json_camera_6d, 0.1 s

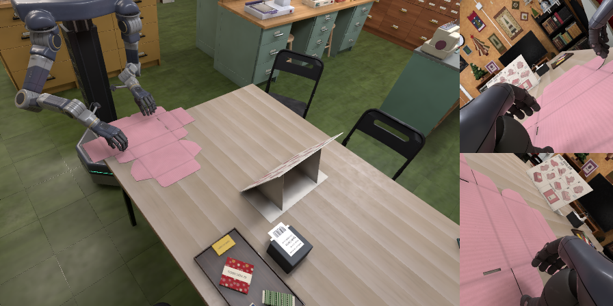R -515 -32 1279, 13 79 60, 98 -1 -21, 45, tips 15 18 125, 21 77 126, 4 78 125, -12 80 122, -27 82 109. L -437 -209 1439, 29 91 29, -59 -7 80, 56, tips 15 -12 125, 21 -83 126, 4 -84 125, -12 -85 122, -27 -87 109. Base. Camera 992, 11 -69 -71
{"right": {"position": [-0.515, -0.032, 1.279], "rotation": [0.161, -0.617, 0.770, 0.978, -0.007, -0.210], "gripper": 0.045, "thumb": [0.015, 0.018, 0.125], "index": [0.021, 0.077, 0.126], "middle": [0.004, 0.078, 0.125], "ring": [-0.012, 0.080, 0.122], "little": [-0.027, 0.082, 0.109]}, "left": {"position": [-0.437, -0.209, 1.439], "rotation": [-0.754, 0.405, -0.517, -0.590, -0.073, 0.804], "gripper": 0.056, "thumb": [0.015, -0.012, 0.125], "index": [0.021, -0.083, 0.126], "middle": [0.004, -0.084, 0.125], "ring": [-0.012, -0.085, 0.122], "little": [-0.027, -0.087, 0.109]}, "base": [0.000, 0.000, 0.000]}

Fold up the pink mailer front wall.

{"right": {"position": [-0.514, -0.041, 1.291], "rotation": [0.020, -0.650, 0.759, 0.995, -0.058, -0.075], "gripper": 0.050, "thumb": [0.015, 0.014, 0.125], "index": [0.021, 0.079, 0.126], "middle": [0.004, 0.079, 0.125], "ring": [-0.012, 0.080, 0.122], "little": [-0.027, 0.082, 0.109]}, "left": {"position": [-0.477, -0.230, 1.457], "rotation": [-0.756, 0.407, -0.513, -0.581, -0.055, 0.812], "gripper": 0.060, "thumb": [0.015, -0.009, 0.125], "index": [0.021, -0.084, 0.126], "middle": [0.004, -0.085, 0.125], "ring": [-0.012, -0.085, 0.122], "little": [-0.027, -0.088, 0.109]}, "base": [0.000, 0.000, 0.000]}
